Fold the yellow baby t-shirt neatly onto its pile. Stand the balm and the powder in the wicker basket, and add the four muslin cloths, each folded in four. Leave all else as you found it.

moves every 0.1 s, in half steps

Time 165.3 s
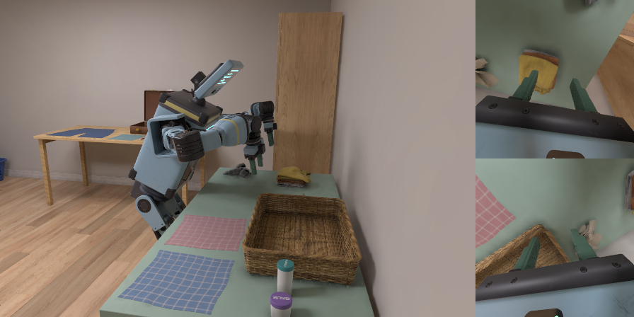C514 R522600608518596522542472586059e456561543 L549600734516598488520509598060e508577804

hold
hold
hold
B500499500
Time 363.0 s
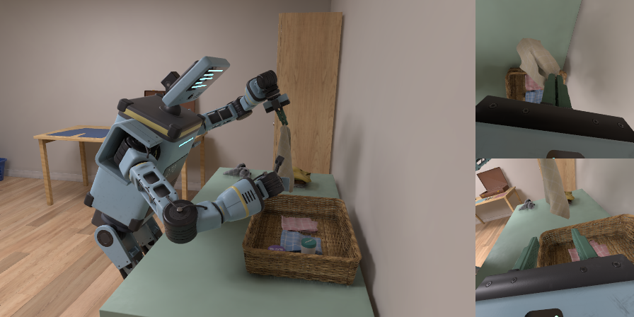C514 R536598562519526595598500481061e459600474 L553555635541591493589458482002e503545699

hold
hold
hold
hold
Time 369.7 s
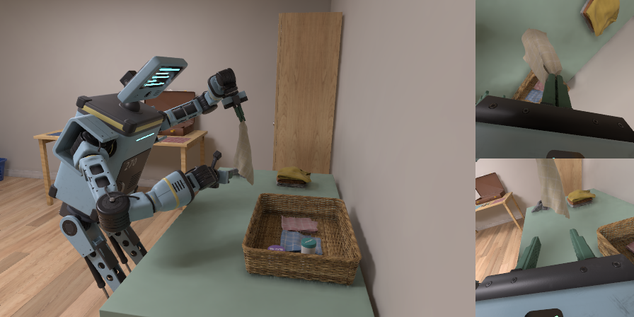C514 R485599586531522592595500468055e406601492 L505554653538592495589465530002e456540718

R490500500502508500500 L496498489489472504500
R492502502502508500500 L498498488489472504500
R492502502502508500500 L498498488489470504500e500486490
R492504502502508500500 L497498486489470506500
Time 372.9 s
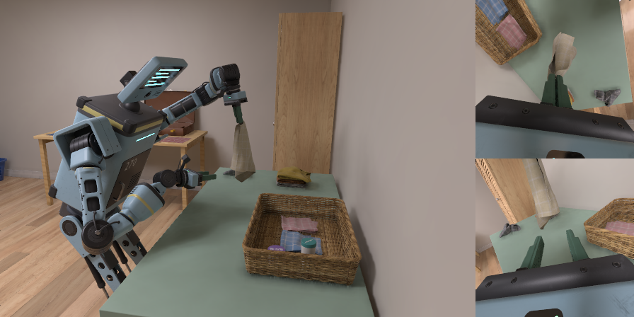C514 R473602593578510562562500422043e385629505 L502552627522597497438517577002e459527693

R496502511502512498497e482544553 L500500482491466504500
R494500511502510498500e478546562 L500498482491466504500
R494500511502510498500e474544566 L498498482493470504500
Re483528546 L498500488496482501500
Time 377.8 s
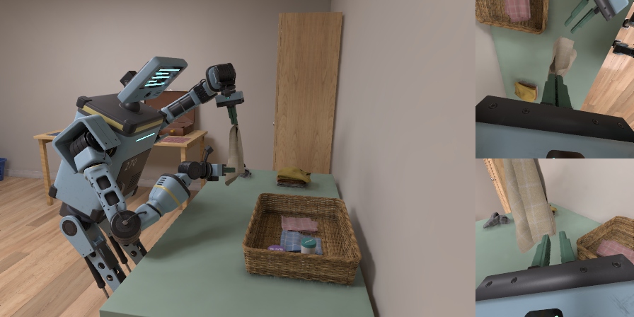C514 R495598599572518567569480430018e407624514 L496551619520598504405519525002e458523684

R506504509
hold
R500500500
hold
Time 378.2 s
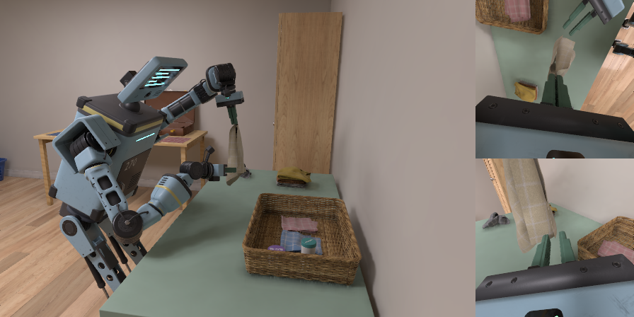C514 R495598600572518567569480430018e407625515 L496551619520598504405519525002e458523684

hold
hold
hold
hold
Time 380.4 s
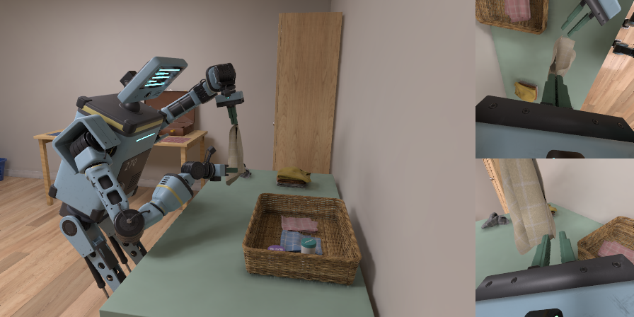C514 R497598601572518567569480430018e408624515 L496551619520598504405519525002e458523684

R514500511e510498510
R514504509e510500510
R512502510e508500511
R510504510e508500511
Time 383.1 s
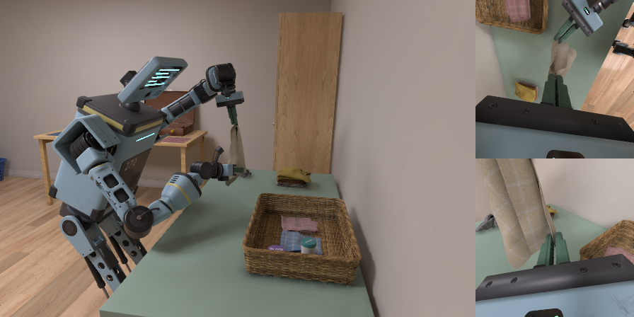C514 R504600608573517567569480430005e414624522 L496551619520598504405519525002e458523684

R500502502500500502495
R500502502
R501500504
hold
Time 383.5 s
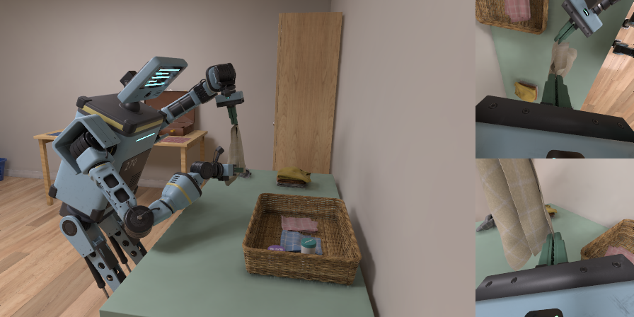C514 R504600609572518567569480430002e414624523 L496551619520598504405519525002e458523684

hold
hold
hold
hold
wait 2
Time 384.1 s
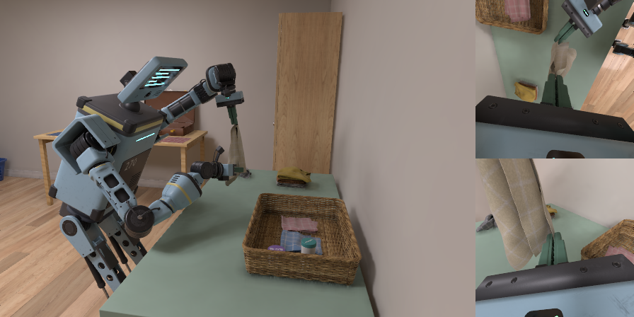C514 R504600609572518567569480430002e414624523 L496551619520598504405519525002e458523684

R500500498500498500500 L500500500500502500500
R498498492498496502500 L500500502502512500500
R495494487497494505500 L501500506504524499500
R495490485495492507500 L501500506504530499500
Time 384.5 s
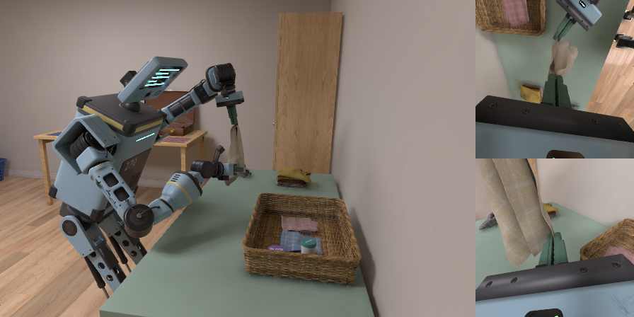C514 R504599607570520569572481433002e415622520 L496552619521598503409519536002e459523685

R495492483495490507500 L501502506504532499500
R497492482495490507500 L501502506504532499500e500502512
R497492482495492507500 L501504506504532501500
R495490485495492507500 L501502506506530501500
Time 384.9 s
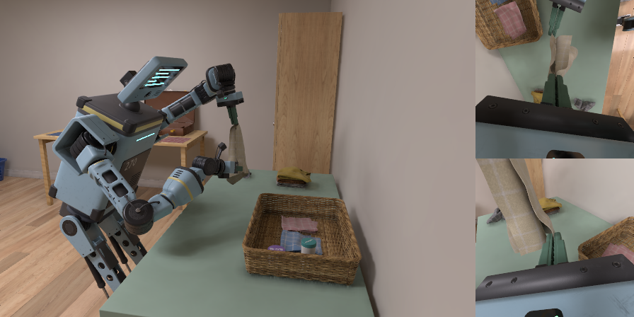C514 R503597603564526572577482438002e417615514 L496552621522598501420517558002e459524687

R495490485495492507500 L502504508506530499500
R495488485495490507500 L501504506504532499500
R495490483495490507500 L501504506504532499500
R495490483496492509500 L501504504504532499500
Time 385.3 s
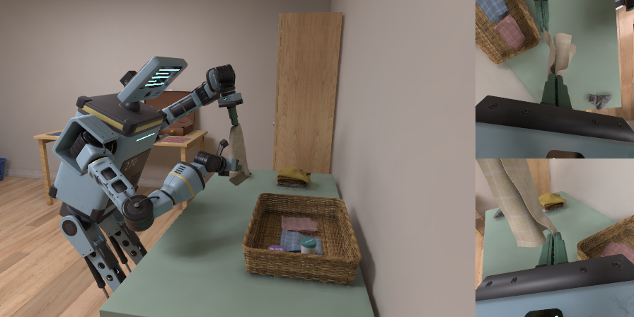C514 R502595600557532575582485444002e418610510 L496553622523597499436515575002e460526690

R495490485496492509500 L501506504504532499500
R497488484495490507500 L501506504506530501500e498500509
R497488486495490507500 L501504504506530499500
R495488487495492507500 L501504504504532499500
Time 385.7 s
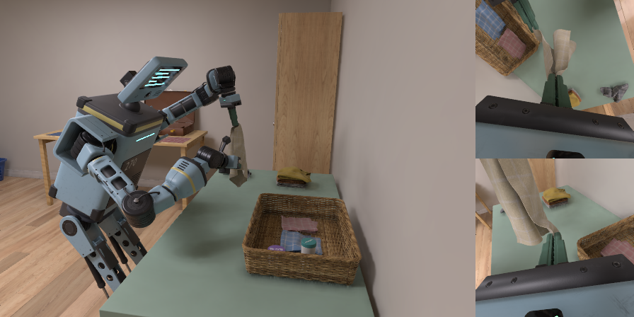C514 R501593597550538578586488450002e420605508 L497554623523597498455513589002e460527691

R493488485495492507500 L501506504504532499500
R495488485495492507500 L501506504504532499500
R497488486495492507500 L501506504504532499500
R495490487493494507500 L501506504506530499500
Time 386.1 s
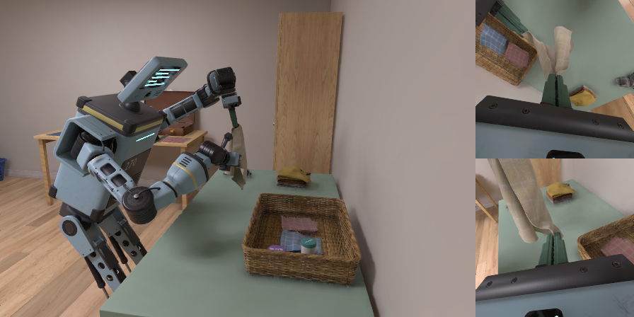C514 R500590594544543579589490456002e421601506 L497555624522597495478510597002e460529694

R495490487489496508500 L503506504508530498500
R497488484487496509500 L503508504507530496500
R497488484487496509500 L503508504505530497500
R495488487487496507500 L503508504505530497500
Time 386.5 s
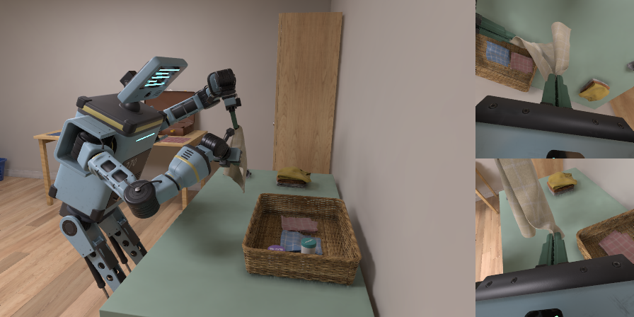C514 R499588590539552576591492459002e424596506 L497557624523597495500505600002e461531695

R495486487487498509500 L503510504506530499500
R497486486487498509500 L502512502506530499500
R497486486489496508500 L502512502505530497500e500504508
R495486487489496508500 L503512504507530496500
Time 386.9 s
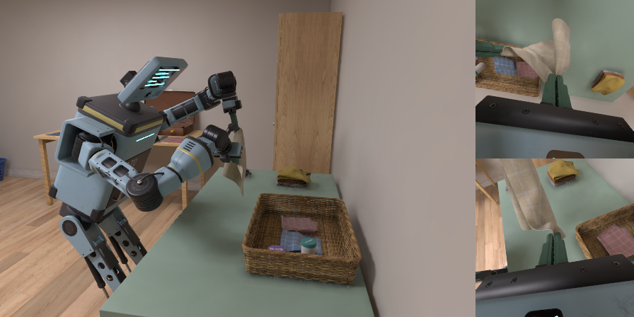C514 R498585587534560572592494462002e426590505 L498560625524597494522501597002e462533696

R495486487487496509500 L503512504507530496500
R497486486487498509500 L504512501505530497500
R497486486487498509500 L504512501505530497500
R495486487487496507500 L504514501505530497500
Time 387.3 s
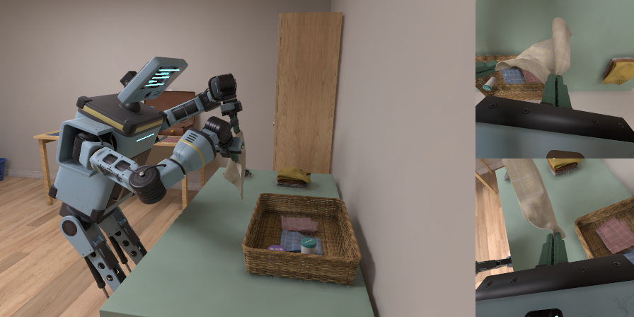C514 R497582585529569567593496464002e429584506 L499562625524597493544495590002e462535697

R495486487489496506500 L502514502505530497500
R495488487489498508500 L502514502505530497500
R497488486487498509500 L504514501507530496500
R495488487487496509500 L504514499508530498500
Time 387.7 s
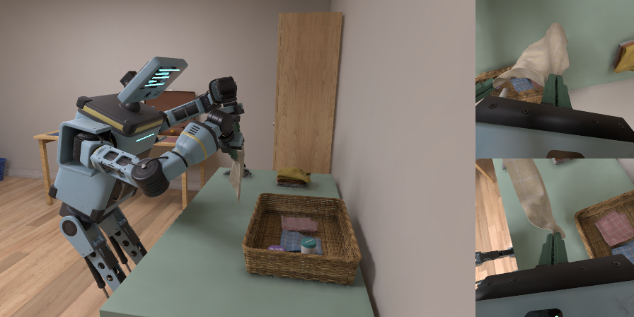C514 R496579582523576561594498466002e431578507 L499565626525597492562490577002e463537699

R495488487487496507500 L502514500506530499500e501504504
R497490484484498503500 L502512500505530497500
R497490484484498499500 L502512500505530495500
R497490484481498498500 L504514497505532497500
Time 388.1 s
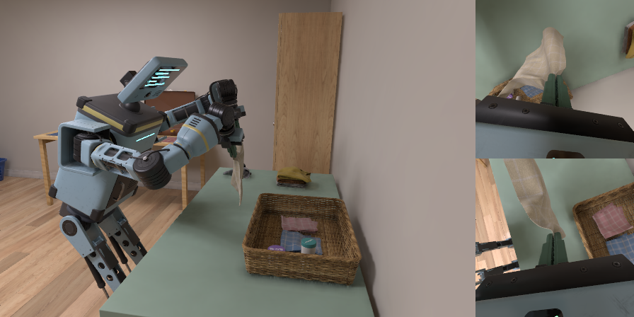C514 R496577579521583552595496468002e432572508 L500568625525596491578486561002e463539699

R497490484481498498500 L504514497505532497500
R497490484481498496500 L504516497507530496500
R495492485481498496500 L502516500507530496500
R493490485481498496500 L502516498505532497500
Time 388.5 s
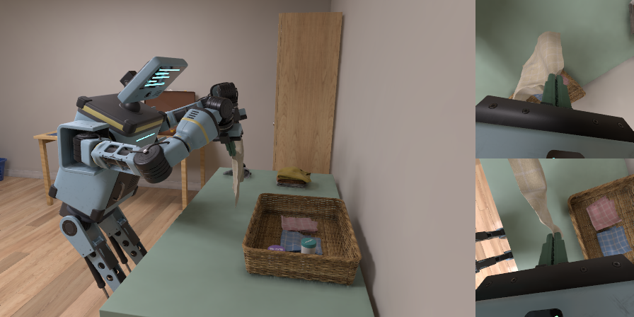C514 R495575575523589541595489471002e433567509 L501571625525596490590481540002e464541700

R493490485481498498500 L502514498505532497500
R495490485481498498500 L501516496505530497500
R495490485481498496500 L501516496505530497500e500502502
R493492485481498496500 L503516495505532497500
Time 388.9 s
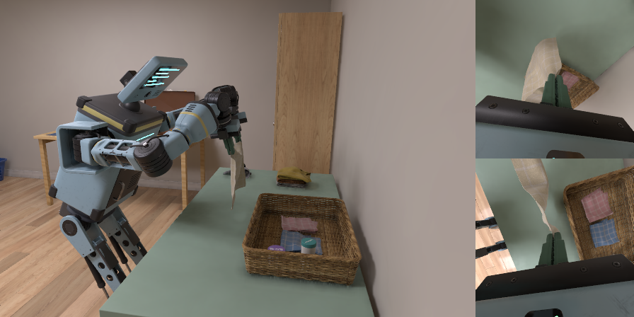C514 R493573572525593528595482474002e433562509 L501575624525596488596478518002e464543700

R493490485481500496500 L503516495507532496500
R493494485481500498500e495468497 L501520496507530496500
R493492485481498498500e493460495 L501516496505530495500
R491490484481498496500e491464494 L501516496505530497500
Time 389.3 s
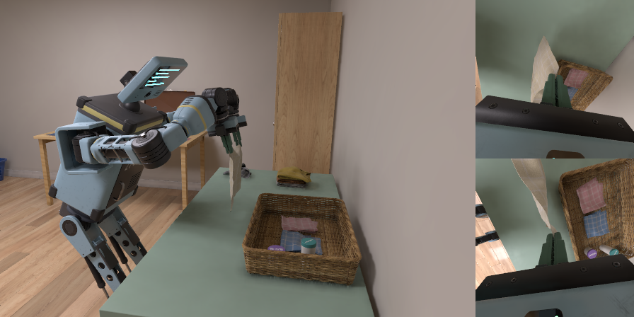C514 R492571569527595515595477478002e432556509 L502578623524596487597475494002e465545701

R491492485483498497500e491468496 L501516496505528497500
R496496491489498498500 L501510496504518497500
hold
R500500500 L500500500500502500500
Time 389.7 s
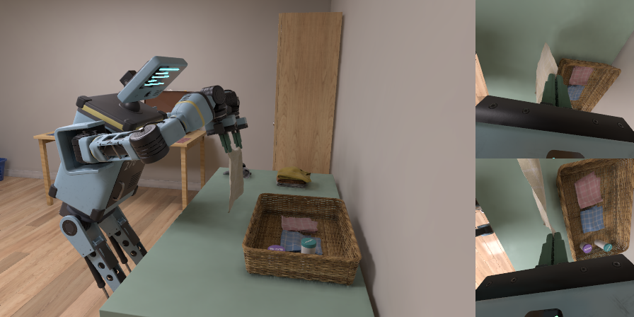C514 R491570567528596509595474480002e431551508 L502580623524596486595474483002e465546700

L500500500
hold
hold
hold
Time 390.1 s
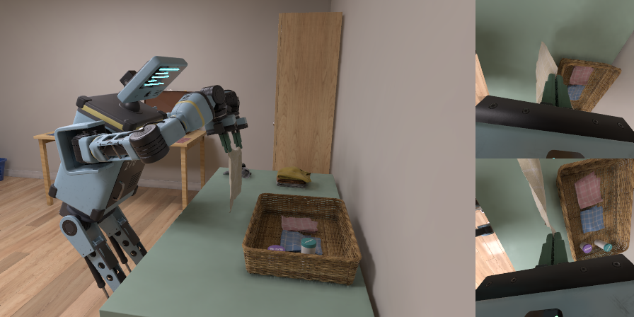C514 R491570567528596509595474480002e431551508 L502580623524596486595474483002e465547701

hold
hold
hold
hold
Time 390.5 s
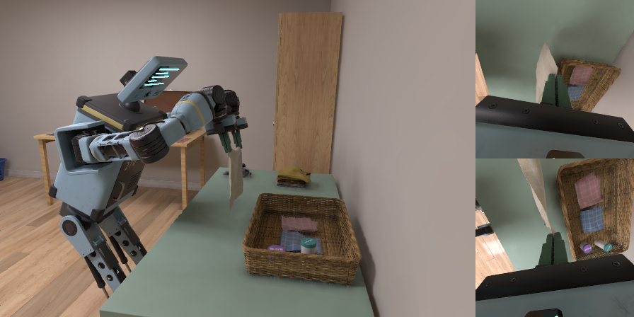C514 R491570567528596509595474480002e431551508 L502580623524596486595474483002e465547701

hold
hold
hold
hold
R505520497 L506516501
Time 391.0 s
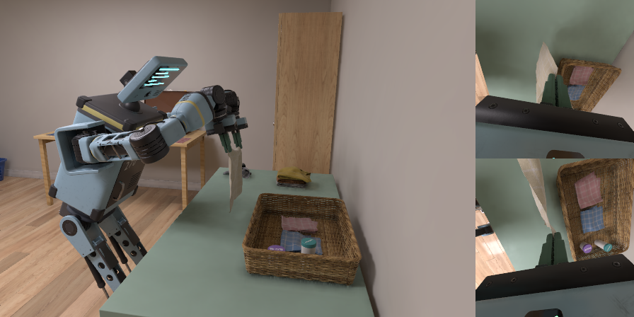C514 R491570567528596509595474480002e431551508 L502580623524596486595474483002e465547701

R511538492 L513534502
R511544492500502498500 L513542504
R507540493 L509536502500500498500
R504536497 L503530504
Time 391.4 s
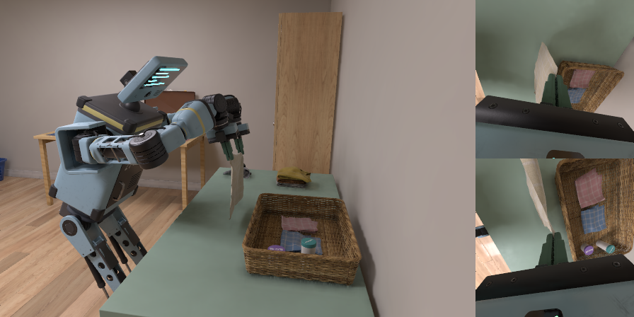C514 R493579566529595508594473479002e430556507 L504588623524596486595474483002e466551701

R500532498498500498500 L501528504500500498500
R492526500 L495526503
R482524502500500500500 L482524503
R471520506 L471520506
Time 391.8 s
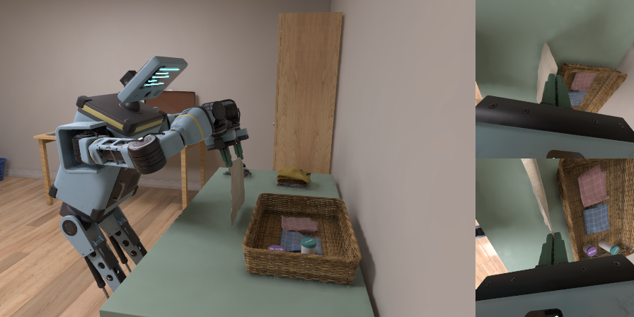C514 R491585566530595508594472479002e429559505 L503593624525596486595473483002e466554703

R463518507 L461518508e494500520
R459518508 L457520509
R459520508 L459520508
R463522507500500502500 L463522507500500502500
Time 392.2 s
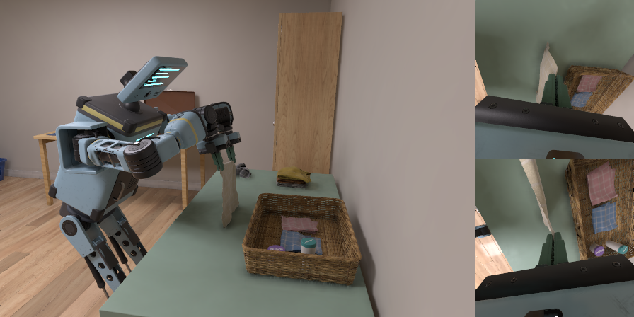C514 R483589568530595508594472479002e427562501 L494598625525596486595472483002e465555707

R465524507501500504500 L467522507501500504500
R467526507 L467526507
R469526506501500504500 L467528507501500504500
R469526506501500504500 L469528506501500506500
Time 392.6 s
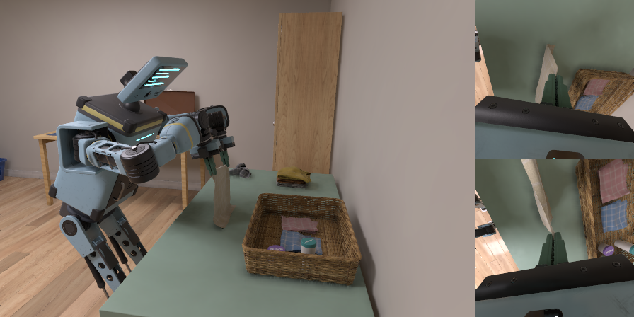C514 R476594569528596508594474479002e425565499 L487603627523596487595474483002e464557710

R469528506501498504500 L469526506
R469530506501498504500 L469528506501502504500
R469528506501500506500 L469528506501502504500
R469528506 L469528506501500504500e498506509
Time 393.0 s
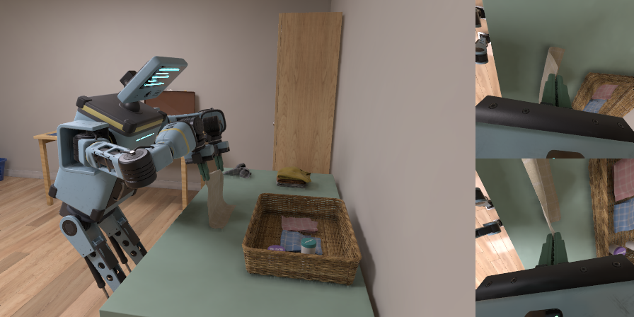C514 R469600570525596509595478479002e424568498 L480609628520597487596478482002e464560711

R467528507501500504500 L467528507501500504500
R467530507501498506500 L467528507501500506500
R467530507502498508500e493508493 L467530507502500508500
R467530507502500508500 L467530507502500508500
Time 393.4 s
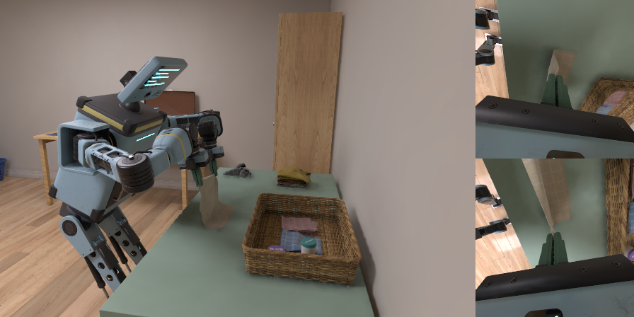C514 R462607572521597510596482480002e422571496 L473615629517598488597481482002e463562713

R467528507502500508500 L465528507502500508500
R465530507502500508500 L465530507502500508500
R465530507502500508500 L467530507502502508500
R467530507502498508500 L467530507502502508500
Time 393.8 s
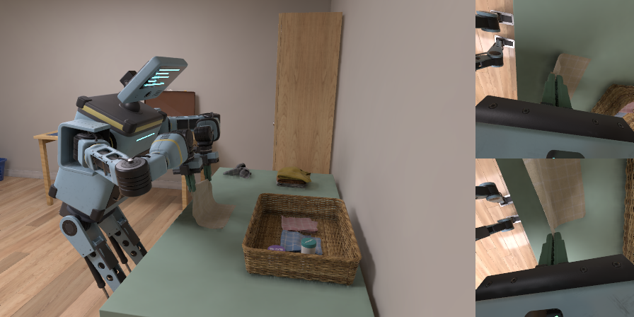C514 R454613573516598511597487479002e421574495 L466622631511599489597487482002e463566713

R467530507502498508500 L465530507502500508500
R465530507502500508500 L465530509502500508500
R467528507502500508500 L467528509502500508500
R480518504 L480518504
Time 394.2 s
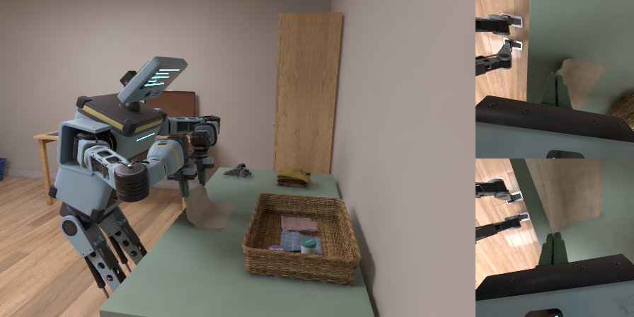C514 R447619575510599512598493480002e420578495 L458628632506599490598493482002e463570714

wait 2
R500500500 L500500500
hold
R502500500
R512502498501500504500 L506500499501500506500
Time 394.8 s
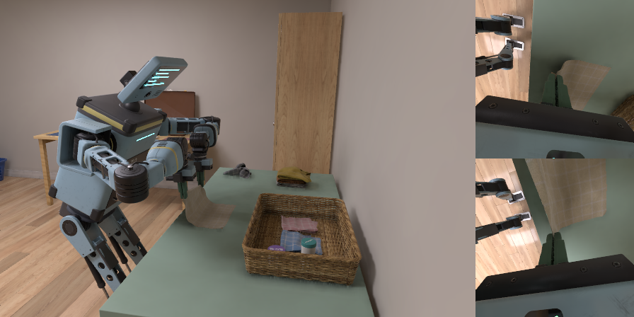C514 R447620575509599512598493480002e419579495 L458629632505599490598493482002e463570714

R522502496502498510500 L512500498502502510500
R527504495502498512500 L516502497502502512500
R529506494502500512500 L518502498502500512500
R529508494502500510500 L518502498502500512500
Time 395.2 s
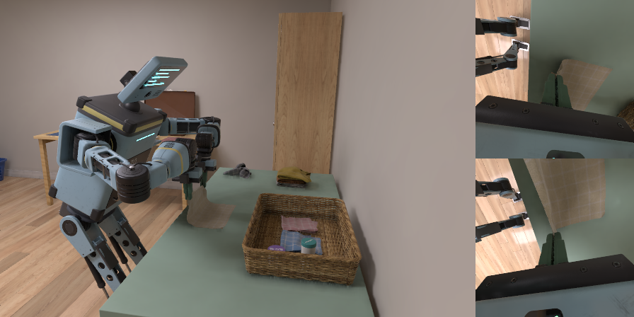C514 R452621574502599514598501481002e420579496 L461629632497600492598501481002e463571713

R529508494502498510500 L518502497502502510500e504496491
R529508492502498510500 L520504496502502510500
R529510492502500512500 L522504496502500510500
R529512494502500510500 L522506496502500510500
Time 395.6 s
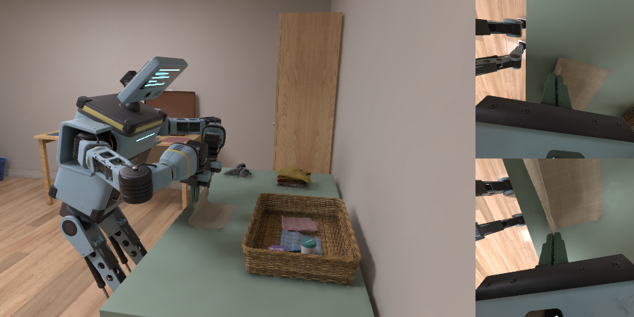C514 R458623572494599515598509482002e422580498 L465630631489599493598509480002e464571711

R531514494502500510500 L524508495502500510500
R533518493502500508500 L526510495502500510500
R533520493502500508500 L526514495504500509500
R531524494502498510500 L527516495504502507500
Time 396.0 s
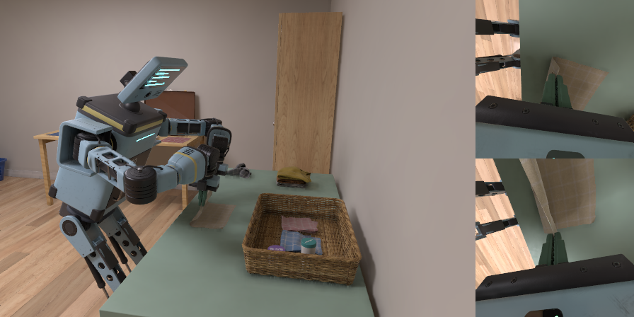C514 R465627571487598517597516482002e425582501 L470632630482598495597517480002e465573708

R531526494502498510500 L527518495502500508500
R529526494502500508500 L526518495502500508500
R529524494502500508500 L526518495502500508500
R527524495502500508500 L523518493502500508500
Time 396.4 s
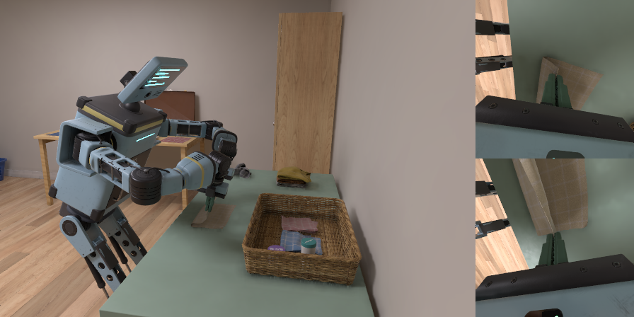C514 R472632570480596518596523483002e428584505 L476636629476597496595523480002e466575704

R527526495501500506500 L522518496502500508500
R526526495501500506500 L522518496501500506500
R524526495501500506500 L522518496501500506500
R522526496501500506500 L520518496501500506500
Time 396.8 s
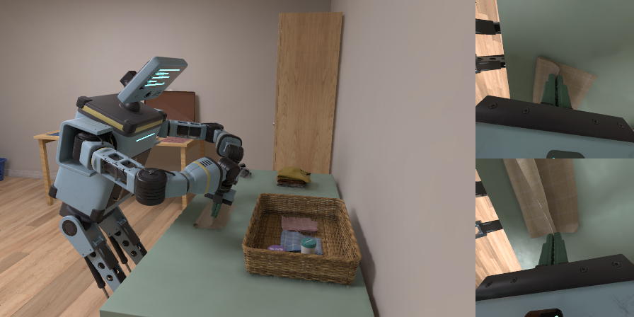C514 R477638569475595519594528483002e430587510 L480640628470595497594529480002e467578700

R522526496501500506500 L518520497501500506500
R520528496502498508500 L518520497501502506500e504506479
R518528497501498506500 L516520497501502506500e504504479
R512518498501500504500 L510512498501500504500
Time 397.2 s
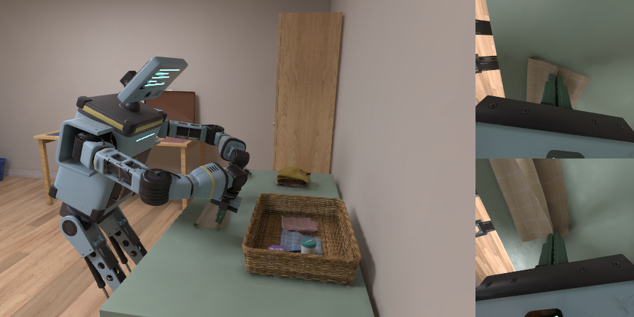C514 R481644568470593520593533485002e433589515 L484644627466594498592533480002e468579695

hold
L500500500
hold
hold
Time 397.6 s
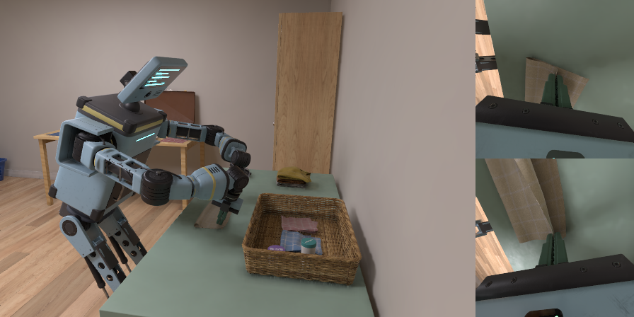C514 R482644568469593520593534484002e433589515 L484644627465594498592534480002e468580695

R500498500500500500510 L502500500500500502510
R500498500500500500518 L502498500500500502518
R502498500 L502496498500500500500
R502498500500500500510 L504496497500500500510
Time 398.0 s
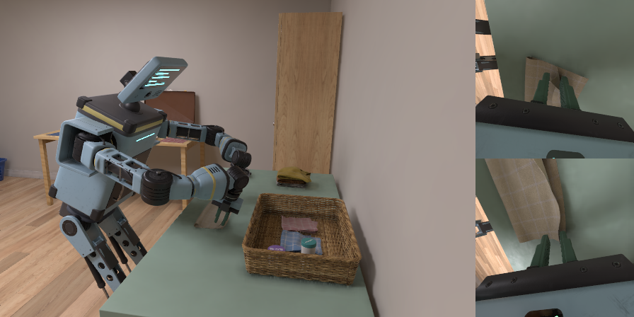C514 R482644568469593520593534484020e433589515 L485644627464593498592535480020e468580694

L504498499
R502498500 L506500501
R506498499 L512500498
R508498498 L518498497
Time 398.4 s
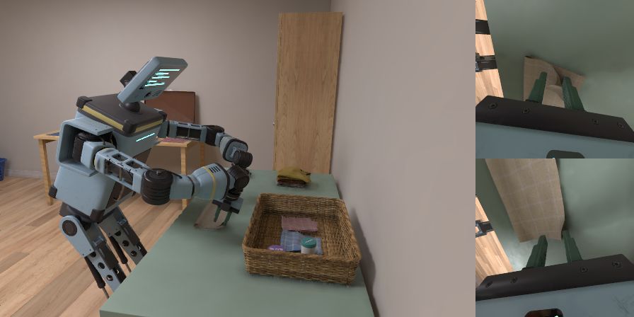C514 R483644567469593520593534484030e433588516 L486644627464593498592535480030e468580693

R512498498 L524500495
R516500497 L529500494
R518500497 L533500493
R516498497 L531500494
